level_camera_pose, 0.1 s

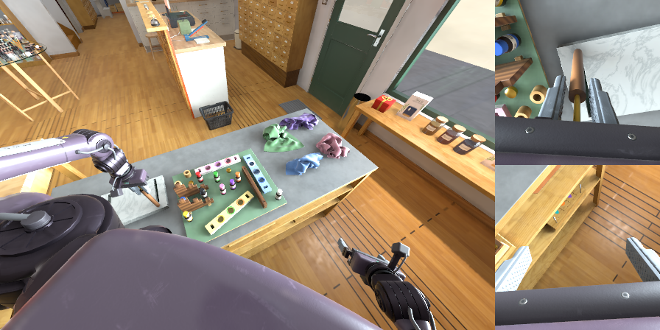R 369 598 107, 27 77 59, 91 0 -41, 110. L -436 616 335, 1 100 0, -99 1 -14, 27. Base. Camera 792, 0 79 61, 100 0 0
R592650277527577559591500459110 L391654334501600500401501486027 B500500500

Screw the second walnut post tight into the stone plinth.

L391654334501600500418501442027
